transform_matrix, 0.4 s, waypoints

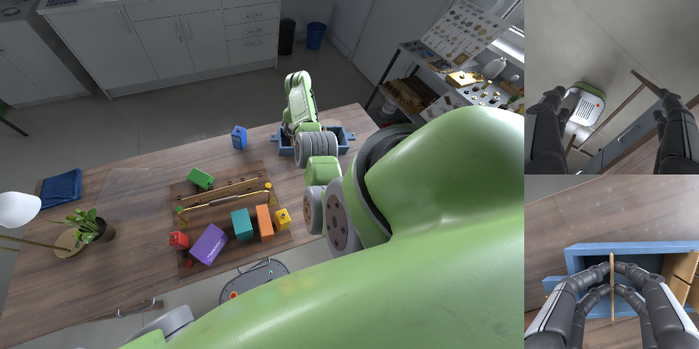R 561 -465 71, -2 -5 -100, -47 -88 5, 0, tips 19 -7 146, 18 8 146, -18 8 146, -18 -8 146. L 63 597 124, 0 0 -100, 89 45 0, 126, tips 18 74 147, 18 -74 147, -18 -74 147, -18 74 147. Base. Head -30 60. Camera 90 -33 769, 43 -25 -87, -50 -87 0
right matrix: 0.883 -0.469 -0.016 0.561 -0.469 -0.882 -0.054 -0.465 0.011 0.055 -0.998 0.071; gripper: 0.000; thumb: 0.019 -0.007 0.146; index: 0.018 0.008 0.146; middle: -0.018 0.008 0.146; ring: -0.018 -0.008 0.146
left matrix: -0.450 0.893 0.000 0.063 0.893 0.450 0.000 0.597 0.000 0.000 -1.000 0.124; gripper: 0.126; thumb: 0.018 0.074 0.147; index: 0.018 -0.074 0.147; middle: -0.018 -0.074 0.147; ring: -0.018 0.074 0.147
base: 0.000 0.000 0.000
head: -0.523 1.047

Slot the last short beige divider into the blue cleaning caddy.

right matrix: 0.884 -0.468 -0.016 0.561 -0.468 -0.882 -0.053 -0.466 0.011 0.055 -0.998 0.070; gripper: 0.009; thumb: 0.019 -0.012 0.145; index: 0.018 0.013 0.146; middle: -0.018 0.013 0.145; ring: -0.018 -0.012 0.145
